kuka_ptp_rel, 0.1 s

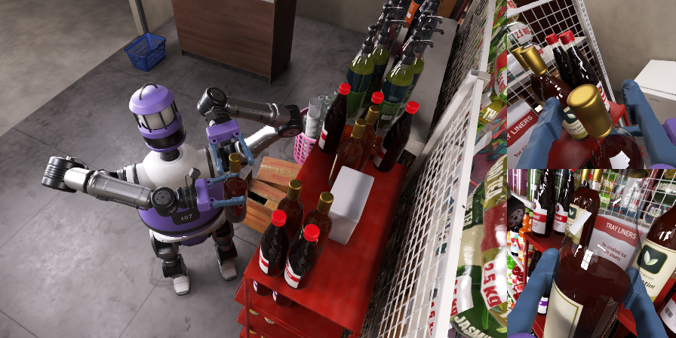R joints 153 10 -120 90 -108 -28 -101, 395 179 1532, 7 100 0, 100 -7 0, 72. L joints 156 34 -82 95 -102 94 55, 400 174 1651, 98 5 -19, 3 -100 -8, 68. Torso joints 318. Camera 928 51 2326, -58 19 -79, 30 95 1

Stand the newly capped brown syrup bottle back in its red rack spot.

R: PTP_REL {A1 1.24, A2 0.05, A3 0.60, A4 -1.26, A5 -3.36, A6 1.66, A7 5.04}
R: GRIP(62.3)
L: PTP_REL {A1 -1.15, A2 -0.81, A3 1.29, A4 0.32, A5 -5.87, A6 -0.02, A7 1.44}
